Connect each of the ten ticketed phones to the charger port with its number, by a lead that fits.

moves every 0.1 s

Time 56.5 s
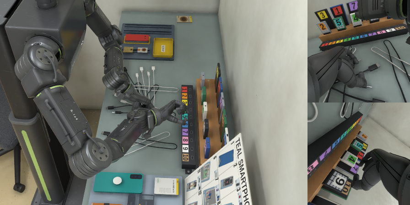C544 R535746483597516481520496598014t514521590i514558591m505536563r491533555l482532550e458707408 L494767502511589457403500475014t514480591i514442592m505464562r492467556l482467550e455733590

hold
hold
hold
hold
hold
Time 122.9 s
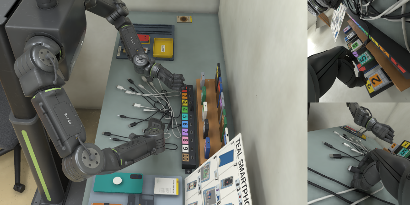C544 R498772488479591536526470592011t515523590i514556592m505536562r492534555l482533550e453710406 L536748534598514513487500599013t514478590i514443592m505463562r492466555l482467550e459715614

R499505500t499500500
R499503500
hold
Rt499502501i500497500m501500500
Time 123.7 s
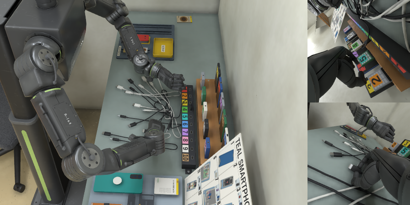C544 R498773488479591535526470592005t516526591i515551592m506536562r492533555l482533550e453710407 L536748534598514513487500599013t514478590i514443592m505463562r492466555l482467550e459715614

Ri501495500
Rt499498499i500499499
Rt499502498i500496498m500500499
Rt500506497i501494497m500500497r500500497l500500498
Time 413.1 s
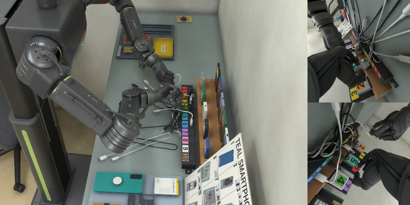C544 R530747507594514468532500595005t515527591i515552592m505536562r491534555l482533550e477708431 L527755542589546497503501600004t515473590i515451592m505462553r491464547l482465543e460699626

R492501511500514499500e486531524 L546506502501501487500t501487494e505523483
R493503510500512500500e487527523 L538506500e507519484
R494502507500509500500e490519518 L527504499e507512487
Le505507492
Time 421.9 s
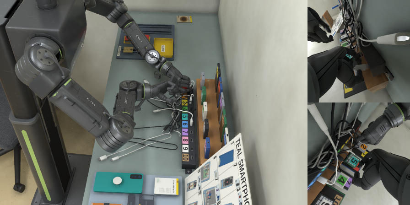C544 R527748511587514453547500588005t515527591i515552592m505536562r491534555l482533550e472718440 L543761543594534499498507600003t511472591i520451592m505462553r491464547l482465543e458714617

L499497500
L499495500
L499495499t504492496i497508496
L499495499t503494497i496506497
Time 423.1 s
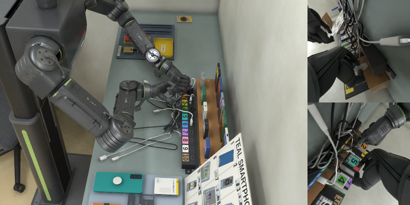C544 R527748511587514453547500588005t515527591i515552592m505536562r491534555l482533550e472718440 L543760543594534498500505600004t514473591i515451592m505462553r491464547l482465543e459712618

L499502499
L499502499
L498502500
L498502499
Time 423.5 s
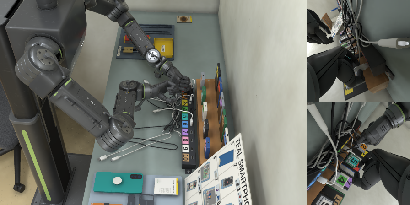C544 R527748511587514453547500588005t515527591i515552592m505536562r491534555l482533550e472718440 L543761542594534498500505600004t514473591i515451592m505462553r491464547l482465543e459713617

hold
Lt502493497i502507497
L499501500t502492496i502508496
Lt502490495i502509495
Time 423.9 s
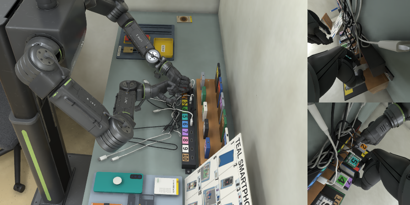C544 R527748511587514453547500588005t515527591i515552592m505536562r491534555l482533550e472718440 L543761542594534498500505600004t514473591i516451592m505462553r491464547l482465543e459713617

Lt502489495i501510495
Lt502488494i501511494
Li501512493
hold
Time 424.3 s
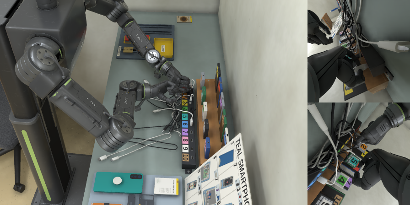C544 R527748511587514453547500588005t515527591i515552592m505536562r491534555l482533550e472718440 L543761542594534498500505600003t513473591i518451593m505462553r491464547l482465543e458713617

hold
Lt502492496i499507496
Li498504498
Lt500503502i497498503m500501507r500502506l501502505
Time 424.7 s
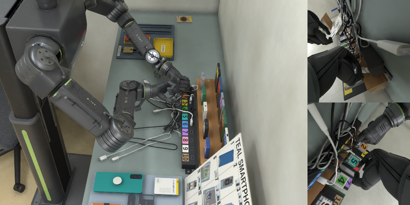C544 R527748511587514453547500588005t515527591i515552592m505536562r491534555l482533550e472718440 L543762543594534498500505600000t514466589i516458589m505462553r491464547l482465543e458713617

Lt501498502i500502501m500501510r500502508l501502507
Li500502501
Lt500496501i500501501
Lt501498499i501502499m500500501
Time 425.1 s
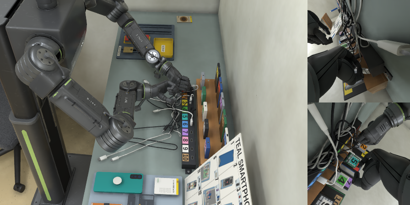C544 R527748511587514453547500588005t515527591i515552592m505536562r491534555l482533550e472718440 L543762543594534498500505600000t514466591i516457592m506464562r491466555l482467550e458713617

Lt501497498i501503498m500500498r500500498l500500498
Lm500500497
R499496501501502499500 L496497500i500503498r500500497
R499493503503504498500e495507507 L493495501500501500500m500500497l500500498
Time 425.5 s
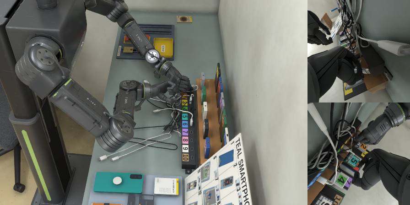C544 R527748511587514453548500588005t515527591i515552592m505536562r491534555l482533550e472718440 L543762543594534498500505600000t514466591i517458592m506464560r491466553l482467548e458713617

R499493503 L493495501r500499498l500499498
hold
Lm500500499
Li501502498
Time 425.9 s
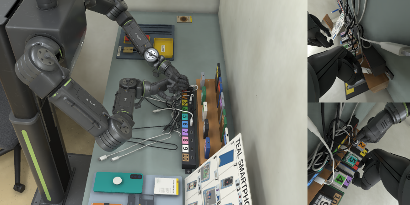C544 R527747512586514451550497586005t515527591i515552592m505536562r491534555l482533550e470720441 L541761543594534498501505600000t514466591i516458591m506463558r491465551l482466546e458712618

Lt501498499i501502499
R499495502502502499500e495506504 L498498500500501501500t500499499i500500499m500500501r500500501l501501501
R499490504504505497500e489513509 L497497501499503502500t500501499i499498500m500500503r500501502l501501502
R499487506506507496500e484518513 L497496501499505503500t500504500i499493501m500500505r500502503l501501503
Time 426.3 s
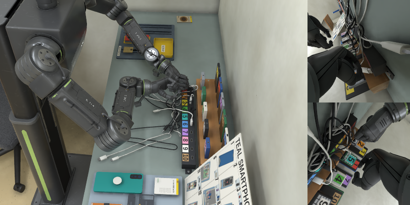C544 R527745512585514449552495585005t515527591i515552592m505536562r491534555l482533550e469721442 L541760543594535497502505600000t514467590i516457591m506464559r491466552l482467547e457712619

R499486505507508495500e481520515 L497496502499506504500t500502500i499495501m500500502r500501503l500500503
R499485505507508495500e481519517 L498497500499507504500t500503500i499495500m500500502e505492504
R499485505507507495500e482517518 L499497501498507504500t500502500l500500501e516480506
R499489503505506496500e487512514 L500498502498507504500
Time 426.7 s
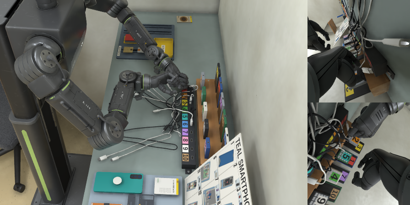C544 R527740514580514442559485579005t515527591i515552592m505536562r491534555l482533550e463728448 L540760544591539488510507599001t514470590i515450592m506464562r491467555l482467550e458709620

Re493507508 L500498503498508505500t501502500i500498500
L500498502497510507500
L500498503497513509500t501502500i500498500
L501497504496516511500t500502500
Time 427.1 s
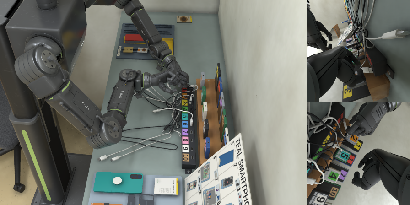C544 R527739515579514441561483577005t515527591i515552592m505536562r491534555l482533550e461729450 L541759544587544479519511598003t515472590i515449592m506464562r491467555l482467550e467699622

L501498506496518512500t500503500i500498500
L501498506496520513500
L502499506496520514500i500498500
L502499505496520514500
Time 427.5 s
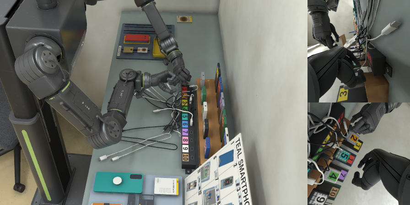C544 R527739515579514441561483577005t515527591i515552592m505536562r491534555l482533550e461729450 L541759546575553459536519591006t515474590i515447592m506464562r491467555l482467550e479686618

L502499505496519514500t499502500i499498500
L502499504497518512500
L502499503497516511500t500502500
L501499502498513508500
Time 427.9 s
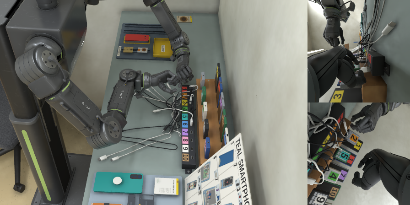C544 R527739515579514441561483577005t515527591i515552592m505536562r491534555l482533550e461729450 L542759547554560442552530580009t514476590i514445592m506464562r491467555l482467550e487682611

L501499501498510506500
L500498500499506504500
L499499499
hold
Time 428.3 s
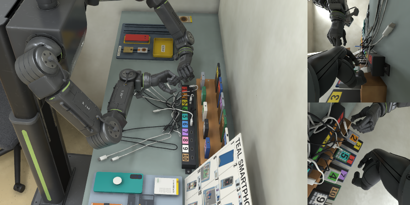C544 R527739515579514441561483577005t515527591i515552592m505536562r491534555l482533550e461729450 L542759547547562437556534575010t515477590i514445592m506464562r491467555l482467550e490683607

hold
L500501498498500499500
L500502497496500498500
L501504496494501498500
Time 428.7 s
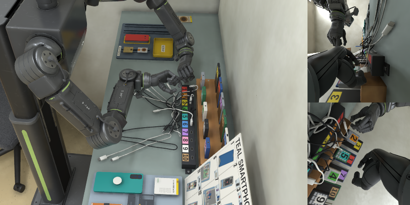C544 R527739515579514441561483577005t515527591i515552592m505536562r491534555l482533550e461729450 L542760547548560436557535574010t515477590i514445592m506464562r491467555l482467550e490684606

L501505495493501497500
L501506495493501497500
L501506495494501497500
L501506494496501498500
